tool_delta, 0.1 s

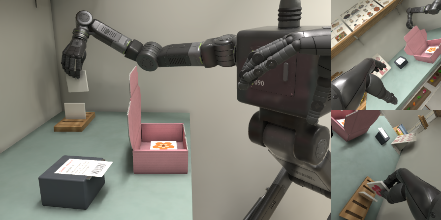R -352 188 1168, -17 98 8, -3 8 -100, 3, tips 16 38 124, 22 57 126, 4 55 125, -12 52 122, -28 53 109. L 171 105 429, -39 91 17, 83 42 -36, 93, tips 15 7 124, 21 -101 126, 4 -101 126, -13 -101 121, -28 -100 105. Base. Camera 1200, 0 28 96, 100 1 0

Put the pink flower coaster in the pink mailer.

R514544473490502500497t500515494i499489496m500497498r500497499l500501500 L500500500500500500499t500499500i500500500m500500500r500500500l500500500 B500500500
